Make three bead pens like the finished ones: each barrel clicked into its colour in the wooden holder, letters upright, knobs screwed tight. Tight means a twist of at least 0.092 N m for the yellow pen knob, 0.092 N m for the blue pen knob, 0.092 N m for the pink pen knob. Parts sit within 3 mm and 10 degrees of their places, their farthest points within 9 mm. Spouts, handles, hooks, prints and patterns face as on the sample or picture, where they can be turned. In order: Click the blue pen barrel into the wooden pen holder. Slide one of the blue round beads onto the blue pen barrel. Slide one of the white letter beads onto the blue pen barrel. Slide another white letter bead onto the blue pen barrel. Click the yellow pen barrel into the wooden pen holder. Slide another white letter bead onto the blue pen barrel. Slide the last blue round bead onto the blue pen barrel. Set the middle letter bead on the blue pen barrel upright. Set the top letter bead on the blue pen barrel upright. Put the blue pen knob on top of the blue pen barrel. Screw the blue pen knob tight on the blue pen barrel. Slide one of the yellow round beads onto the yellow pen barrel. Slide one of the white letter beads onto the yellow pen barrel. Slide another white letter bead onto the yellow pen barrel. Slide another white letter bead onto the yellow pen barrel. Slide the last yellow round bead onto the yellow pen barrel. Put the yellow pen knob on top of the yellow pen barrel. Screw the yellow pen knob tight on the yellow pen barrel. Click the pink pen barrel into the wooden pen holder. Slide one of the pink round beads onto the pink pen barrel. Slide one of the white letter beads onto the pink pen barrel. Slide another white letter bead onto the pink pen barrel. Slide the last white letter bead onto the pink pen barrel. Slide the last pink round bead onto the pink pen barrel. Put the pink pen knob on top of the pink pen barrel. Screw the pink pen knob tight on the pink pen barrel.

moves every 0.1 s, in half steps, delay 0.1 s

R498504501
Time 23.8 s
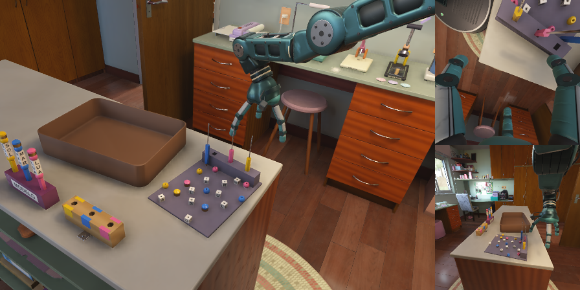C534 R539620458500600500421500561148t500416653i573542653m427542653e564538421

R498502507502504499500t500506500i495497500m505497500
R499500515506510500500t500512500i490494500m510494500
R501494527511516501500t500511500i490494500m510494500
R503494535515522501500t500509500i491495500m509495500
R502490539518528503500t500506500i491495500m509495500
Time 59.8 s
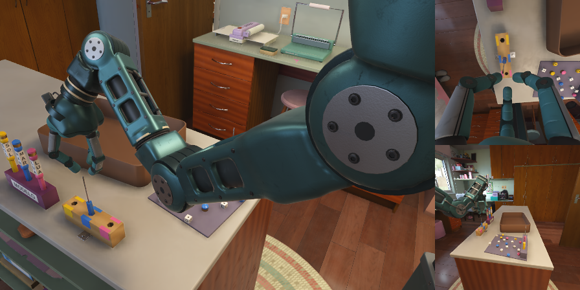C534 R441604384501600499594500535023t500480652i517510652m483510652e496584350

R597538550500538500500
R596542548500538500500
R593546547500538500500
R593550547502538499500
R593552547502538499500
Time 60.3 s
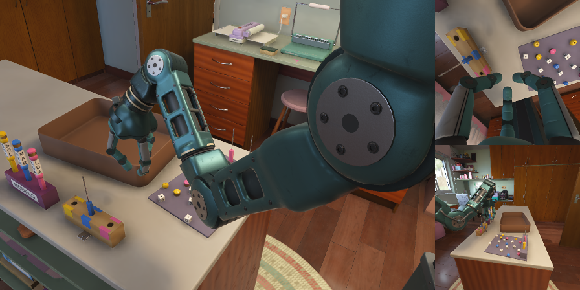C534 R466614397500600499600500501023t500480652i517510652m483510652e512594348

R592552548502536499500
R592554548500536500500
R589558546500536500500
R586564545502536499500
R576564538501530497500
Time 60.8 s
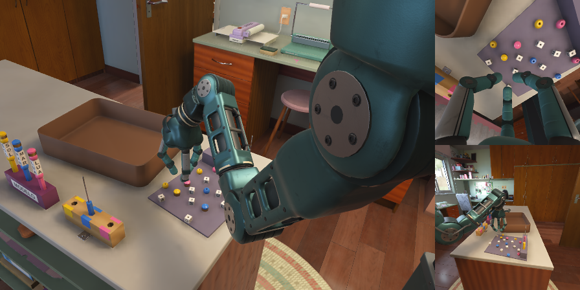C534 R488626408499600499596501471023t500480652i517510652m483510652e523598346

R560558529501524497500
R538546519502516499500
R518532509
R505516503
R500508500
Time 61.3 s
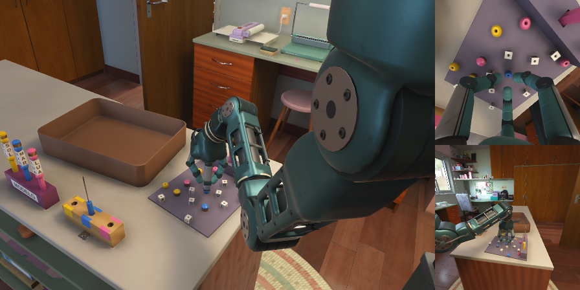C534 R502639415499600500589500454023t500480652i517510652m483510652e529600344

hold
hold
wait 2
R500512500
R500524500
R500528500
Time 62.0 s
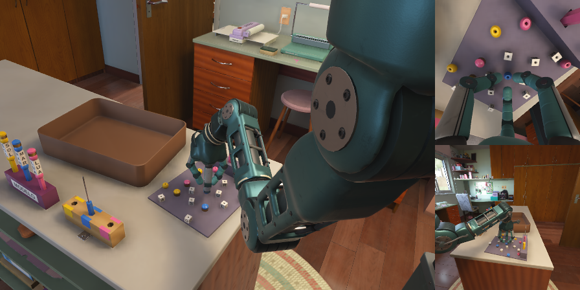C534 R502641415500600500589500454023t500480652i517510652m483510652e529600343

R500524500
R500518500
R500512500
R500506500
hold
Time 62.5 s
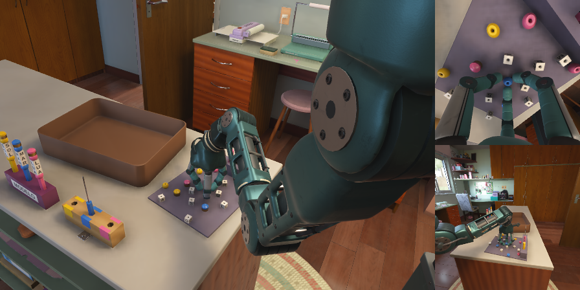C534 R502646415500600500589500454023t500480652i517510652m483510652e529600342

Ri501500501
hold
Rt500502501i499499501m501499501
Rt500504500i496498500m503498500
Rt500505500m504498500
Rt500505500i495497500m505497500
Rt500504500i495497500m504498500
Rt500505500i495497500m505497500
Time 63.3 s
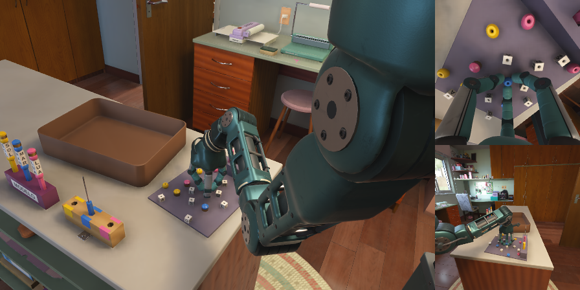C534 R502645415500600501589500454016t500485652i515509653m486508653e529600342

Rt500501499i497498498m502499499
R497508499498500501500t500504498i493496496m506496497
R497504499t500506497i491495495m508495495
R497484499
R492460496m507496496
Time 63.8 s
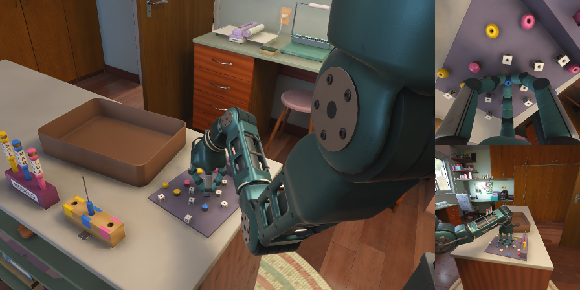C534 R502645415500600500589500454012t500487652i514508653m488507653e529600343

R478434490500494500500
R460422480500486500500
R442422471500480500500
R431432464500478500500
R422444460498474501500
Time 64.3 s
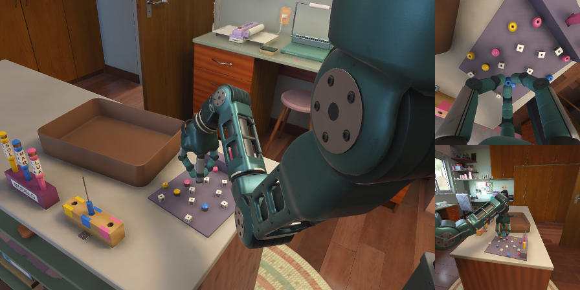C534 R494629411500600501592501461012t500487653i514508653m488507652e525599345

R417450458498472501500
R414454457498472501500
R414458457500472500500
R412462455500470500500
R411466454500470500500
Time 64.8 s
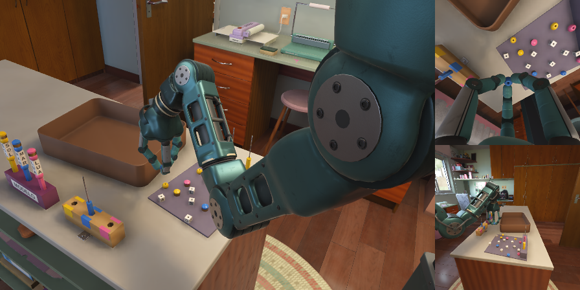C534 R470614399500600500599500488012t500487653i514508653m488507652e511594348

R411468454498470501500
R409472454498470501500
R409474454500470500500
R414476455500472500500
R426480461501476502500
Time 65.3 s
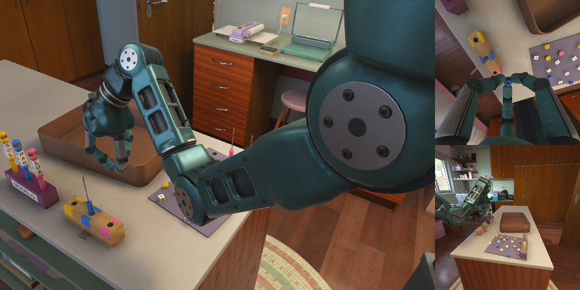C534 R446606387501600500599499516012t500487653i514508653m488507652e497586348

R444486470499482503500
R465492482499488503500
R483498493500494500500
R493500498
hold
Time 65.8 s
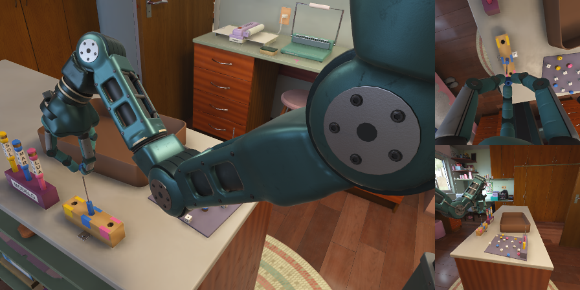C534 R436603381500600500596500527012t500487653i514508653m488507652e491583348

hold
hold
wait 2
R499516498
R499526496
R499526496
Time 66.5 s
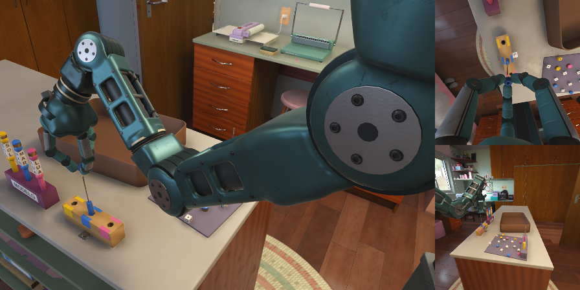C534 R435604381500600500596500527012t500487653i514508653m488507652e492584347

R498520501
R500518500
R500516500
R500510500
hold
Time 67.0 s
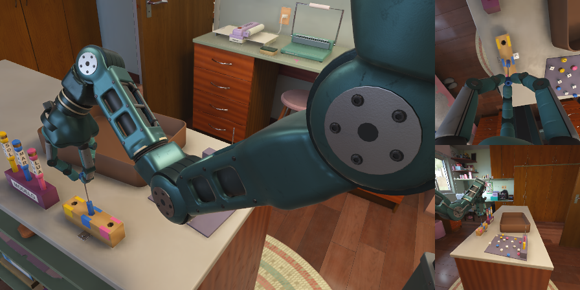C534 R435609381500600500596500527012t500487653i514508653m488507652e493585346

hold
R500516500
R500532500
R502542499
R500544500
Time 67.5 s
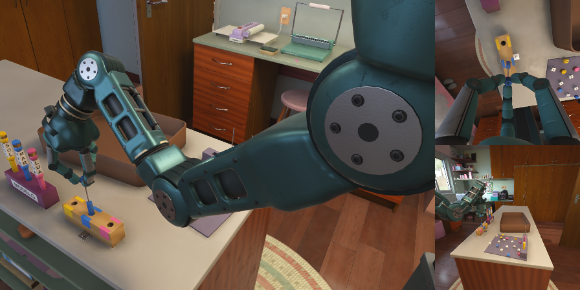C534 R435613381500600500596500527012t500487653i514508653m488507652e494587345

R500544500
R500544500
R500540500
R500536500
R500528500
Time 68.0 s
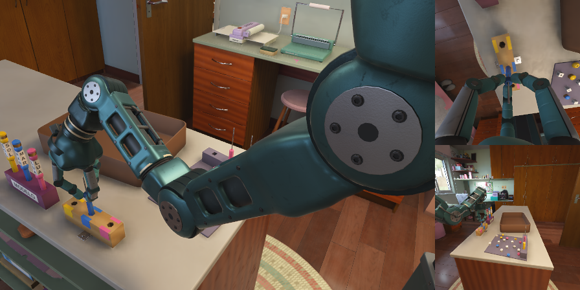C534 R435623381500600500596500527012t500487653i514508653m488507652e496590342

R500518500
R500508500
hold
hold
Rt500503498i496497498m503498498
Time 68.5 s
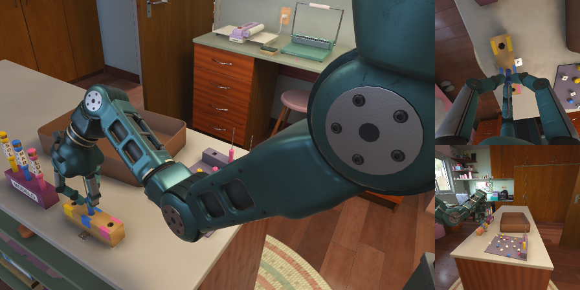C534 R435626381500600500596500527012t500487652i514508653m488507652e497590342

Rt500499500i499500500m501500500
Ri501500500m499500500
Rt500498500i502501500m499501500
Rt500498500i502501500m498501500
Rt500497500i503501500m497502500
Rt500494500i504502500m496503500
Ri502501500
Rt500497500
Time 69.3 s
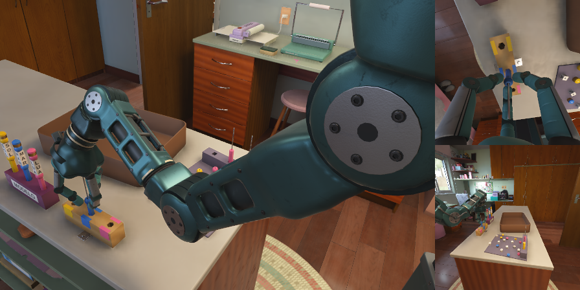C534 R435626381500600500596500527021t500482653i517510653m484509652e497590342

hold
hold
hold
R500490500
R500468500
R500440500
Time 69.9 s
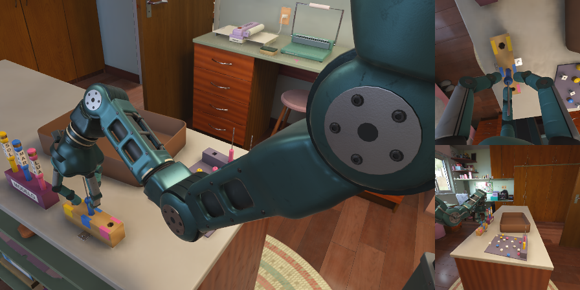C534 R435623381500600500596500527026t500479653i518511653m482510652e496590342

R500418500i500500499
R500416500
R500430500
R508452504498504501500
R521476512498512501500
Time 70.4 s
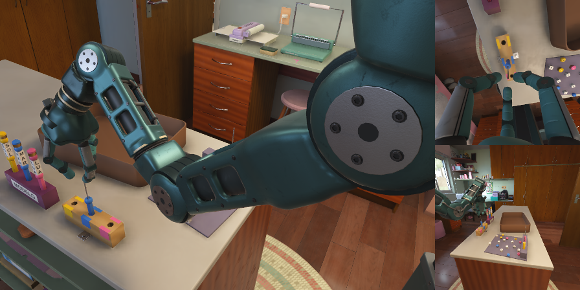C534 R436604381500600500596500527026t500479653i518510652m482510652e492584347

R539496523500520500500
R556508530499528498500
R566514535499536498500
R569518536500538500500
R567520537500538500500
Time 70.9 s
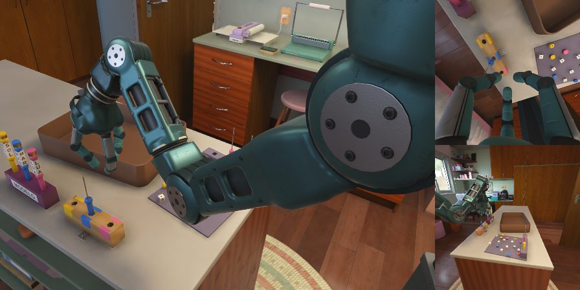C534 R448605388500600500600500504026t500479653i518510652m482510652e498587348

R567522537500536500500
R567524537502536499500
R567526537501536497500
R567526537499536498500
R569528536500538500500
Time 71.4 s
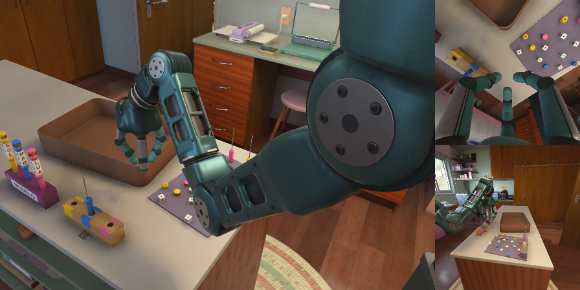C534 R468611398500600499595500467026t500479653i518510652m482510652e511594347

R568528539502538499500
R567530537500536500500
R567532537500536500500
R569534536500536500500
R567534537501536497500
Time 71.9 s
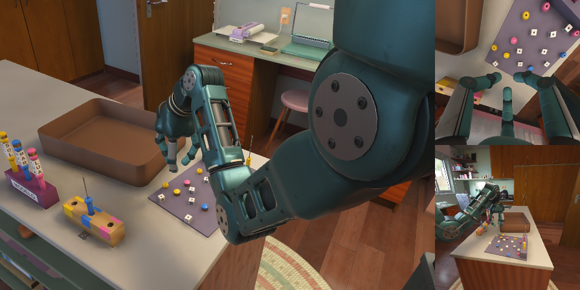C534 R484618407499600499580500440026t500479653i518510652m482510652e518597346

R567534537501536497500
R567536537502538499500
R567540537500538500500
R567544537500536500500
R567548537502536499500
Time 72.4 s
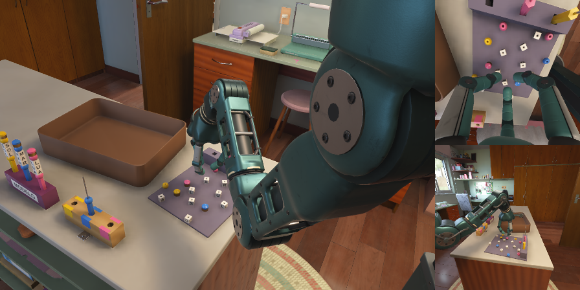C534 R502627417500600499555500417026t500479653i518510652m482510652e525599345

R559550531502532499500
R548550524502526499500
R530540515502516499500
R513528508499508498500
R503514503
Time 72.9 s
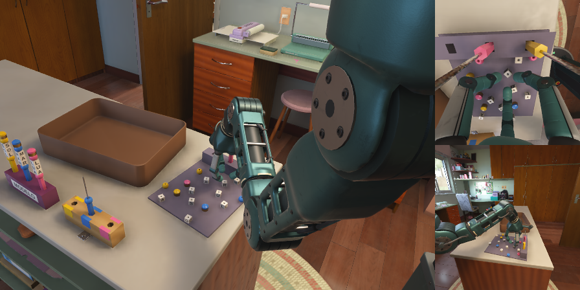C534 R514638423499600500535500406026t500479653i518511652m482510652e530600344

R500506500
hold
hold
hold
hold
R498514501
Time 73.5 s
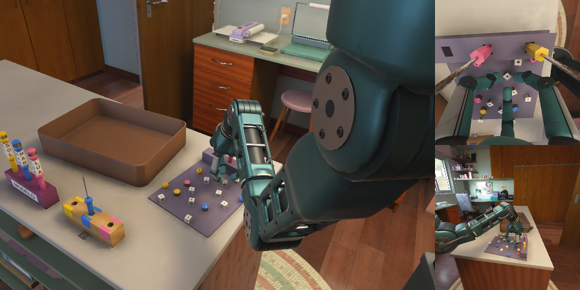C534 R515640423500600500535500406026t500479653i518511652m482510652e530600344

R500524500
R499528498
R500524500
R500518500
R500512500
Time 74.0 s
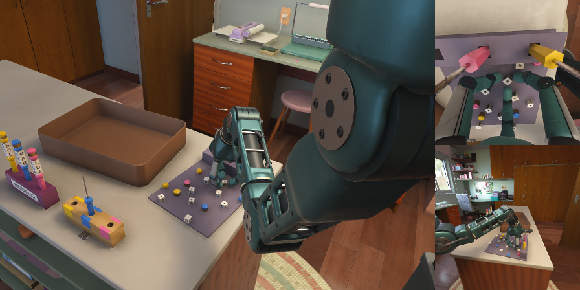C534 R515645423500600499535499406026t500479653i518511652m482510652e530600343

hold
R500504500
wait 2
Rt500503500i498499500m502499500
Rt500505500i496498500m504497500
Rt500505500
Rt500505500i496498500m504497500
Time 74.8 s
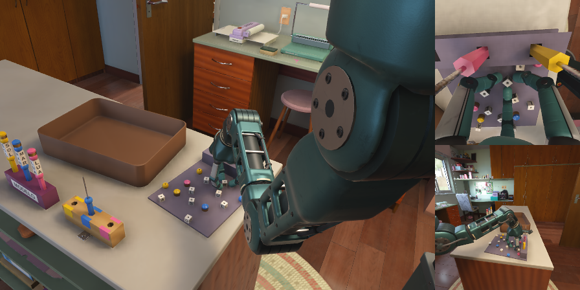C534 R515645423500600500535500406022t500481653i517510652m483510653e530600343

Rt500502499i499499499m502499499
Rt500505498i495497498m506496497
R500498500t500506497i494496497m507496496
R497478499t500505498
R493454498502498499500
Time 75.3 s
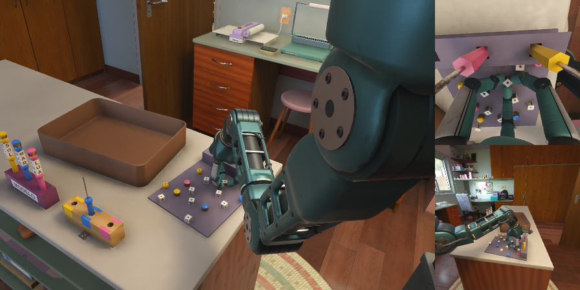C534 R515645423500600499535499406013t500486652i513508652m487507652e530600343

R477434489500490500500
R459422478500484500500
R439424468500476500500
R426434459500472500500
R418444455498468501500
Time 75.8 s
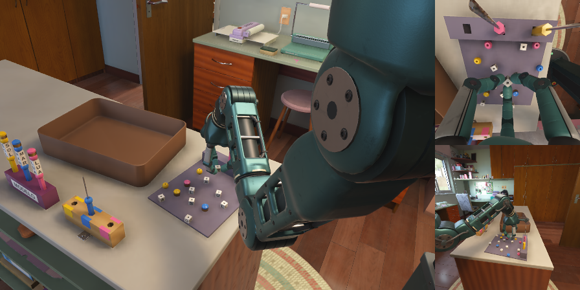C534 R505626418500600501547501412013t500486652i513508652m487507652e525599344

R415452454498466501500
R413458453498466501500
R410462452498464501500
R410466452498464501500
R408470450498464501500
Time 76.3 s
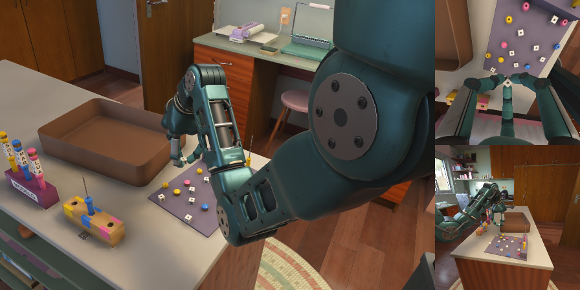C534 R482614406500600500572500431013t500486652i513508652m487507652e515596345

R405472449500464500500
R405474449500464500500
R407476448499464503500
R408478450499462503500
R408482450500462500500
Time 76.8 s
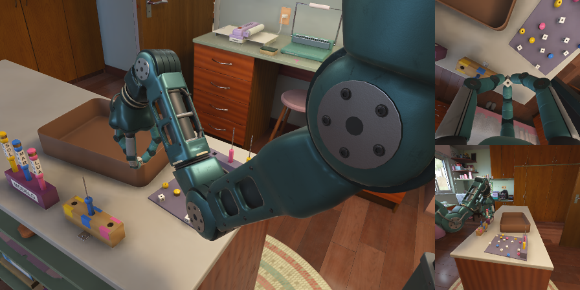C534 R457607393500600500591500458013t500486652i513508652m487507652e502592345

R408482450500464500500
R423486458498470501500
R439490468499476503500
R462496481501486502500
R482498489501492502500
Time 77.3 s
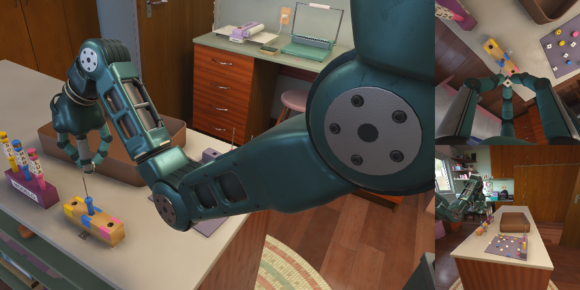C534 R438603383500600500599500483013t500486652i513508652m487507652e493587344

R494502496
hold
hold
hold
hold
R500514500500504500500
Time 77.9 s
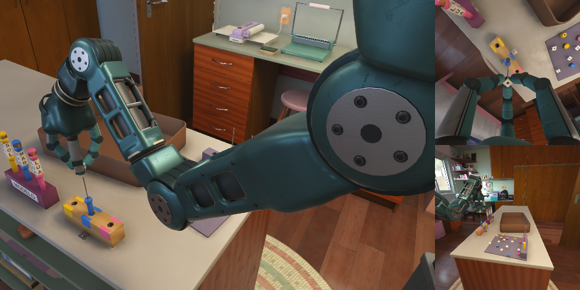C534 R435602381500600500599500487013t500486652i513508652m487507652e492586344

R500526500500506500500
R500528500500506500500
R500522500
R500518500
R500516500
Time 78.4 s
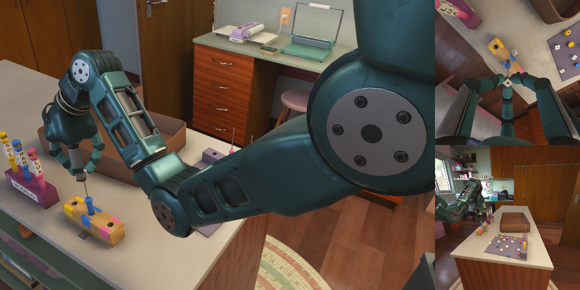C534 R435608381500600500599500483013t500486652i513508652m487507652e493588342

R500510500
hold
hold
R500518500
R500534500
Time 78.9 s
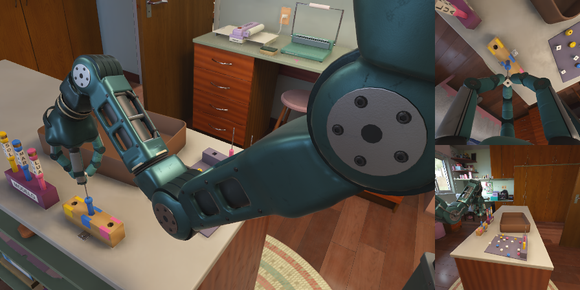C534 R435609381499600500599501483013t500486652i513508652m487507652e494589341

R502544499
R500544500
R500544500
R500540500
R500530500
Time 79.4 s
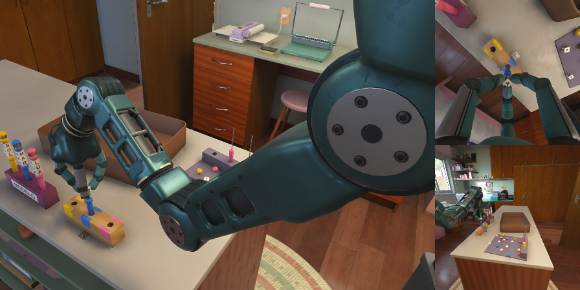C534 R435620381500600500599500483013t500486652i513508652m487507652e497592339

R500518500
R500510500
hold
hold
Ri494497497m506497497
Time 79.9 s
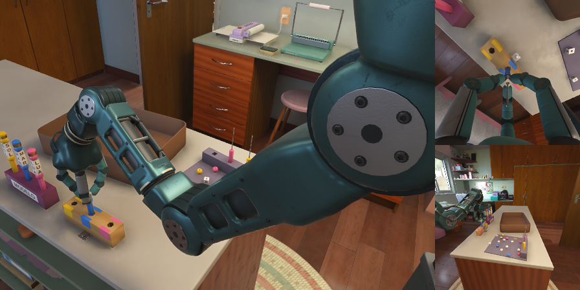C534 R435623381500600500599501483013t500486652i513508652m487507652e498593338

Rt500502499i497499499m503499499
Rt500499500i501500500m499500500
hold
Rt500498500i502501500m499501500
Rt500498500i502501500m498501500
Rt500497500i503502500m497502500
Rt500495500i504502500m496503500
Rt500495500m496502500
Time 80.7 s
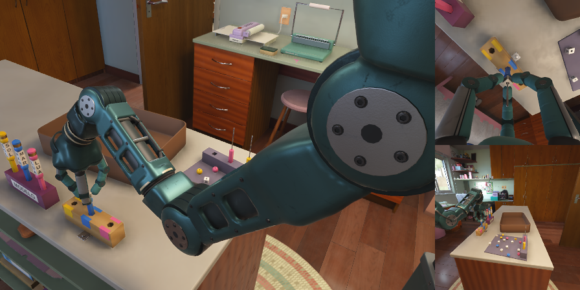C534 R435623381500600500599500483021t500482652i516509652m484509652e498593338

hold
hold
Ri501501500
Ri501501500
R500488500i501500500
R500466500i500500501
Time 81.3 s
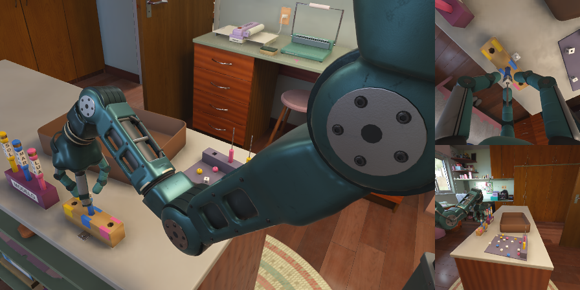C534 R435623381500600500599500483028t500477652i520511652m481511652e498593338

R500440500
R503420501
R519426513499498498500
R538450527499494498500
R560486541500492500500
